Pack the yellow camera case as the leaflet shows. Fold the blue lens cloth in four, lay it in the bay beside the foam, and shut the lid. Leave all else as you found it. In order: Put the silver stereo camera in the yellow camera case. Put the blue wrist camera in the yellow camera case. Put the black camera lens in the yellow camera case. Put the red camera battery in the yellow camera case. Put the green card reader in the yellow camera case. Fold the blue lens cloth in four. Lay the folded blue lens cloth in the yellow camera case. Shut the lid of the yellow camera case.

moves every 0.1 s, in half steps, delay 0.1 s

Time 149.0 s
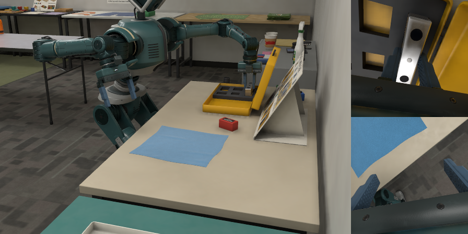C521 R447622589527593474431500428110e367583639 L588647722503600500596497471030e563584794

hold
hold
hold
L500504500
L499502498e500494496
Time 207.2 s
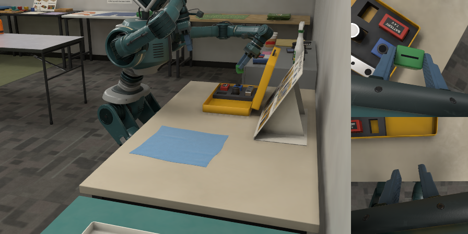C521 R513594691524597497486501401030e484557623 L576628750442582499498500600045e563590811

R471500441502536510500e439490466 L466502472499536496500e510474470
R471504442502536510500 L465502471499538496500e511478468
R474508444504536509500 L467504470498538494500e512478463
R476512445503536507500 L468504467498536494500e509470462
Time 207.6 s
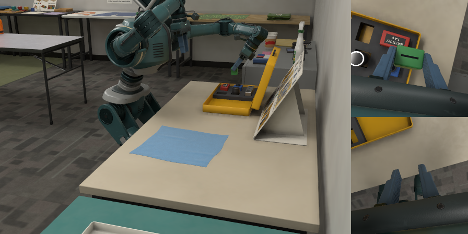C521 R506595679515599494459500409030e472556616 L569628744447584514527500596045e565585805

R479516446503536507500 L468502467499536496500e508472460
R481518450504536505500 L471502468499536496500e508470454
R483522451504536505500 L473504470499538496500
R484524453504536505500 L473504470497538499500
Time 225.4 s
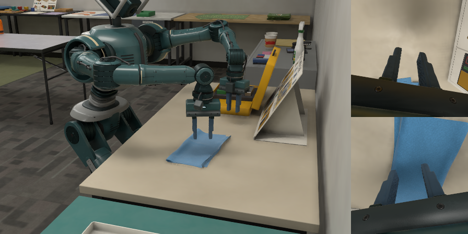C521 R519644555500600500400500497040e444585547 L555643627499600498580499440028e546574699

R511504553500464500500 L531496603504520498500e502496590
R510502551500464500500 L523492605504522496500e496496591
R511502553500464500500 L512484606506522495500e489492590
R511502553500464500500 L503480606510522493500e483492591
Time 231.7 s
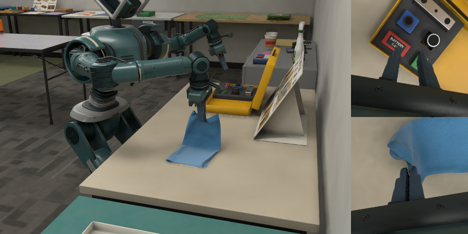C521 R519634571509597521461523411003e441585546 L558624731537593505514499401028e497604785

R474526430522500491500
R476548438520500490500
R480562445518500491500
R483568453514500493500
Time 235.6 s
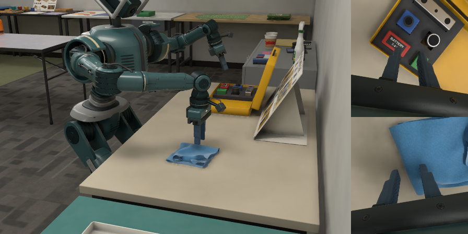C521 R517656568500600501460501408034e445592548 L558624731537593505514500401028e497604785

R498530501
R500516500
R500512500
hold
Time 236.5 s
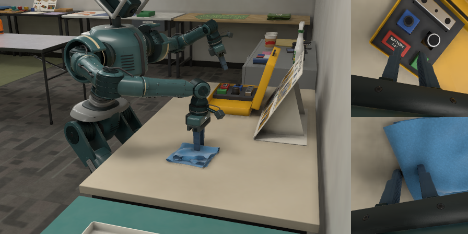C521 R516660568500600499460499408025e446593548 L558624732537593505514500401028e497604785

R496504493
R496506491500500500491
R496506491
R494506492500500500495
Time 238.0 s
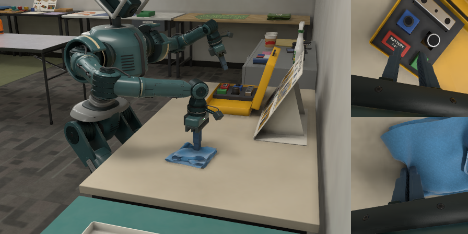C521 R515658565500600500460500408003e443593547 L558624731537593505514500401028e497604785

R503432505
R503422510
R504418513
R507416519
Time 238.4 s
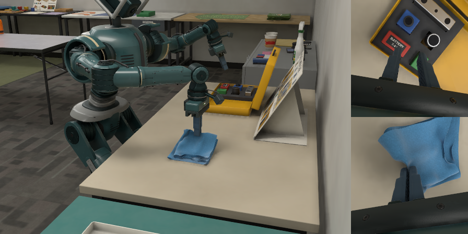C521 R515644566500600500460500408003e443587547 L558624731537593505514500401028e497604785

R509420522e514458511
R511426526e518460513
R511432526e519464515
R508450521
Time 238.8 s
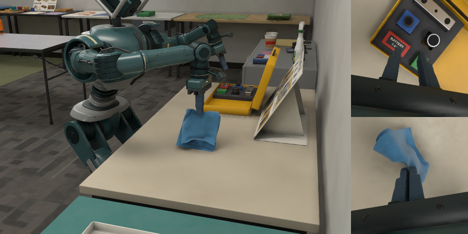C521 R518626571500600500460500408003e446579549 L558624731537593505514500401028e497603785

R505468515
R504484507
hold
hold
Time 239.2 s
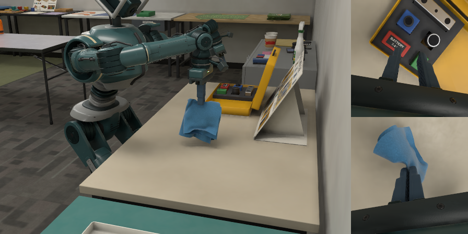C521 R519620574500600500460500408003e448575551 L558624731537593505514500401028e497603785

hold
hold
hold
R487496495500502500500
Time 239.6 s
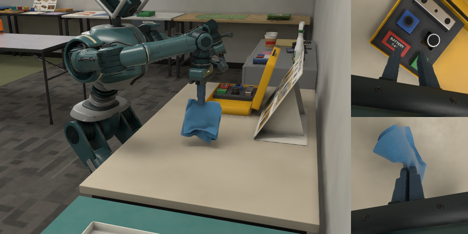C521 R519620574500600500460500408003e448575551 L558624731537593505514500401028e497603785

R470490488500504500500
R446480480500508500500
R428474471498512501500
R420472468498514501500
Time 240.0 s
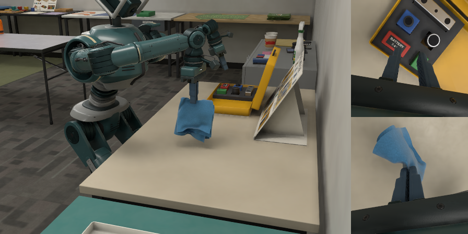C521 R510617571500600500456500410003e442574548 L558624731537593505514500401028e497603785

R422474469501514502500
R439478477501510502500
R461486484499506503500
R480494492
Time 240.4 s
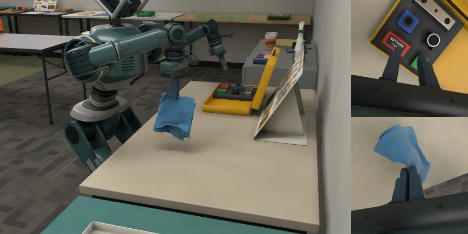C521 R495612565500600499448499414003e427573543 L558624731537593505514500401028e497603785

hold
hold
hold
hold
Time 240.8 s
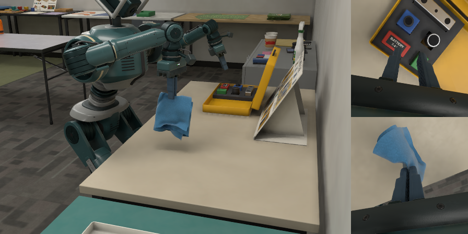C521 R494611564499600499448499415003e425573542 L558624731537593505514500401028e497603785

B500502502
B500506508
B500511516
B500517525
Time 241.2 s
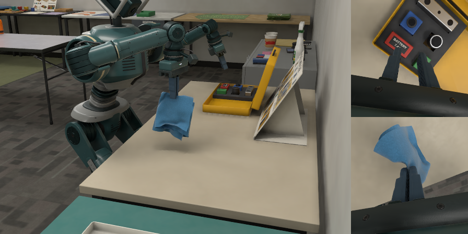C521 R498612568499600499450499414003e430573544 L558624736537593506516500401028e495603788

B499522532
B499526538
B499529543
B499532547
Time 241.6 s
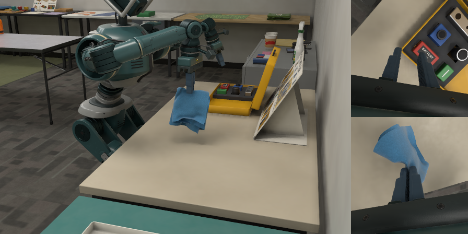C521 R512612583499600499458499409003e444573551 L556624756537593509525500403028e490603800

B499534550
B499536552
B498536553
B498536553
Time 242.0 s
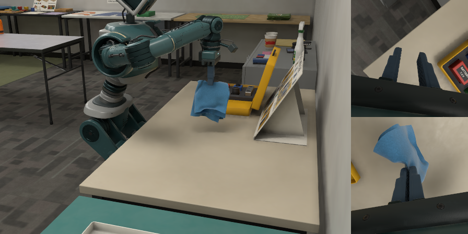C521 R532612610499600499473498404003e469573567 L549624788535593515540500408028e477604820

B499534550
B499531546
B499528542
B499525537
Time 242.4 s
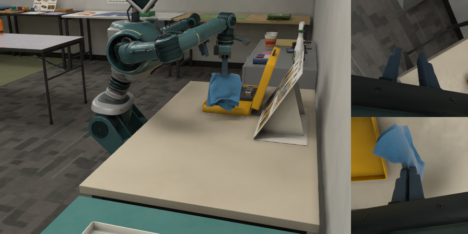C521 R547612638499600498487498401003e491573588 L537624817532593519553499415028e461604839

B500521530
B500515523
B500510515
hold
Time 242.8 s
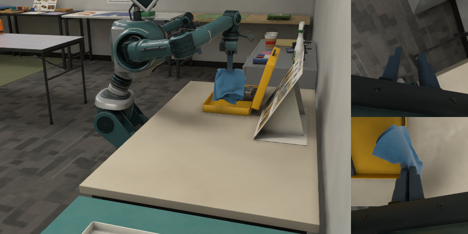C521 R554611656499600498496498400003e505573604 L528624834530593522560499420028e448604850

hold
hold
hold
hold
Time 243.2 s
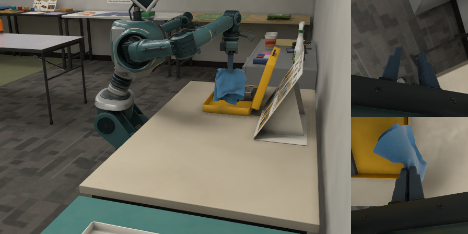C521 R554612656499600499496499400003e505573604 L528624834530593522560500420028e448604850

hold
hold
hold
hold
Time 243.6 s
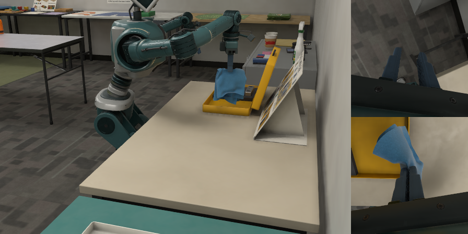C521 R554612656499600499496498400003e505573604 L528624834530593522560500420028e448603850

R493508488500506500500
R485520473498514500500
R474536455498522500500
R467548446498528500500
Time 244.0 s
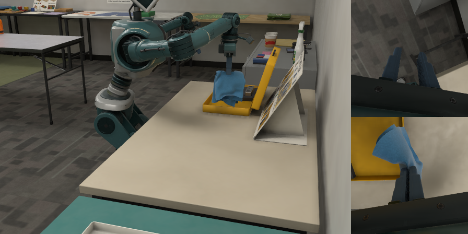C521 R552614653500600498489498401003e503574602 L528624834530593522560500420028e448603850

R477552477492528502500
R495550522488524503500
R513540565486512503500
R524528587484504503500
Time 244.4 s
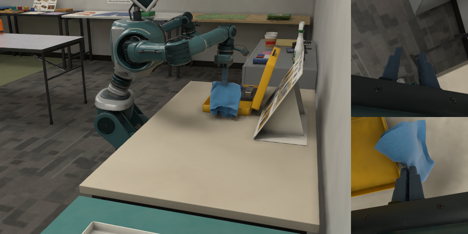C521 R548625651497600492471491405003e500578598 L528624834530593522560500420028e448603850

R527528594484500505500
R528532588484500505500
R524538579486500503500e560500585
R520540571488500503500
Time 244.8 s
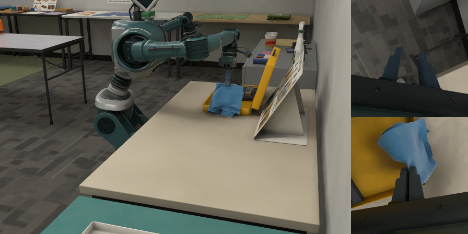C521 R554632671493598479471478407003e517578616 L528624834530593523561500420028e448603850

R519542563488500503500
R519544557490500501500
R517546551492500502500
R514546545492500502500
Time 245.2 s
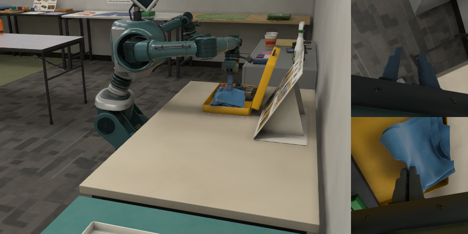C521 R558642684491595471471470409003e527581633 L528624834530593523561500420028e448604850

R512546541492500502500
R512542537494500502500
R510538531496500502500
R509530524496500500500
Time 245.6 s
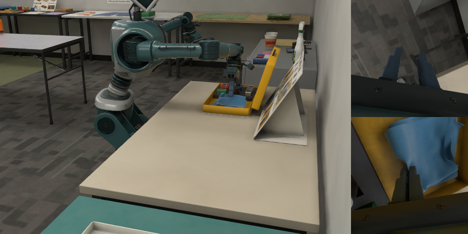C521 R561651693488593466472464411003e531586646 L528624834530593523560500420028e448604850

R503516514
R500504504
R500500500
hold
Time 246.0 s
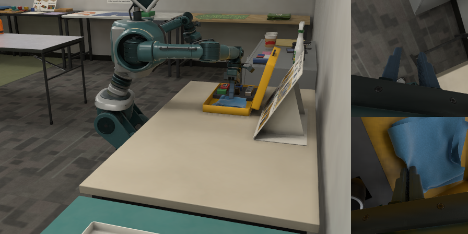C521 R562654695489593464472462412003e531588651 L528624834530593523560500420028e448604850

R500500500500500500526
hold
R500496500500498500500
R502484506
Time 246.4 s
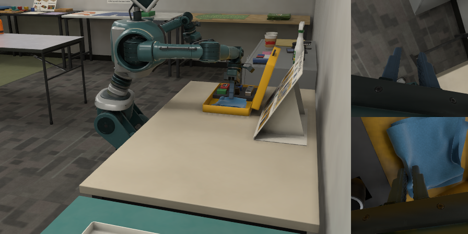C521 R562654695489593464472463412016e531588651 L528624834530593522560500420028e448604850

R505466512
R509440516500500498500e499448518
R511420511500500494540e495432510
R515416477501500484540
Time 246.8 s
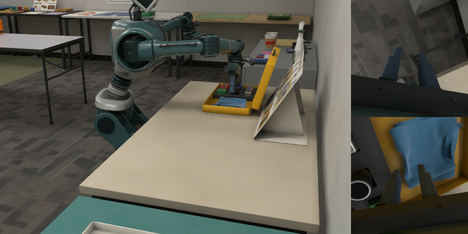C521 R563645698490593464472463411033e532583653 L528624834530593523560500420028e448604850

R519424439503500476540
R524426421504498470540
R528426425504498468540
R541420446504496466540
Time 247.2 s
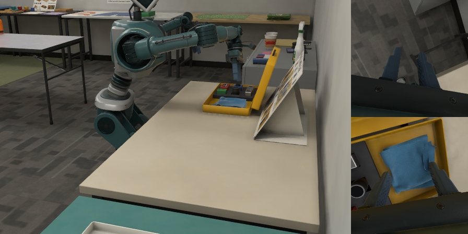C521 R568628685509594466467471410069e527570641 L528624834530593522560500420028e448603850

R553414473506494464535
R564414509508494466500
R568418538508494470500
R568416546506494470500
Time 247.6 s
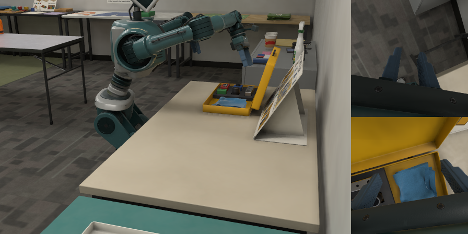C521 R580609682533590472464484408105e522562633 L528624834530593523561500420028e448603850

R564412541506492470500
R558410533506490470500
R555418525506490470500
R547446516503492476500
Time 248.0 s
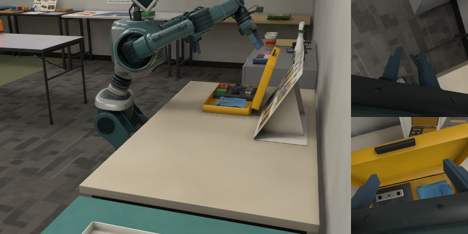C521 R594590690554581478468495405108e522556641 L528624834530593523561500420028e448603850

R536476506503496486500
R520494501
R508498500
R500500502500500498500
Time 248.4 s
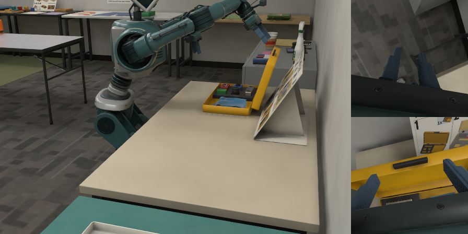C521 R600585691561577481470500405108e522555643 L528624834530593523560500420028e448603850

hold
hold
hold
hold
R506510498
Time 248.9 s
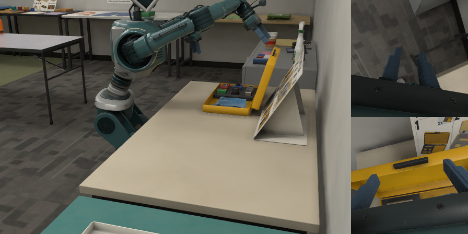C521 R600585692562576481470500405108e522555643 L528624834530593522560500420028e448603850

R510522497
R516534493
R520542493
R522542493
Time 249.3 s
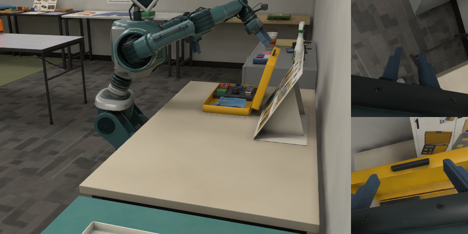C521 R603591691561576480470500405108e523557643 L528624834530593522560500420028e448603850

R522536493
R520528493500498500500
R514522495
R508512496
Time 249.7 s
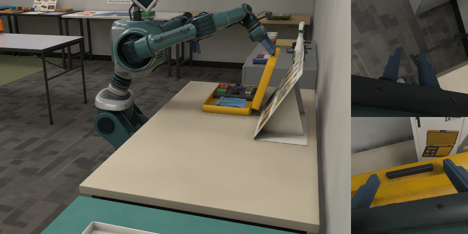C521 R607598689561577481471500404108e525561643 L528624834530593522560500420028e448603850

hold
hold
R500502500500500502460
R500502500500500502460
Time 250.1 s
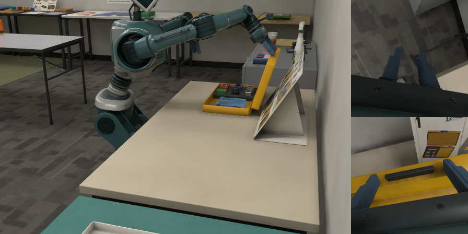C521 R608599689562576481471500404107e525562643 L528624834530593522560500420028e448603850

R500500500500500500460
R500502500500500500460
R500502500500500500460
R500502500500500500490
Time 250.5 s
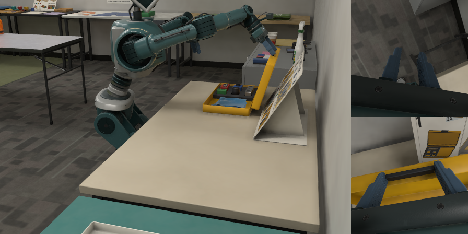C521 R608599689561577481471500404080e525562643 L528624834530593522560500420028e448603850

R500502500500500500490
R500502500500500500490
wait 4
R488498503500500502500
R472494507500500504500
R449490513502500508500
R431490518503500512500e489478487
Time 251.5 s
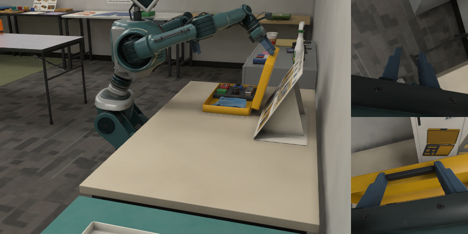C521 R605598690561577481471500404080e525561642 L528624834530593522560500420028e448603850

R415496524505500514500e487478485
R402504527505500516500
R398514529505500518500
R400524527505500518500
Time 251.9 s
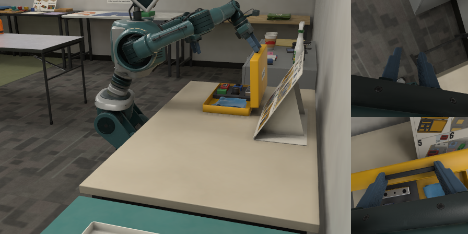C521 R588596695555582483470500405080e522557639 L528624834530593522560500420028e448604850

R402536527505500516500
R405546525505500516500
R411556523505500518500
R417564522505498518500
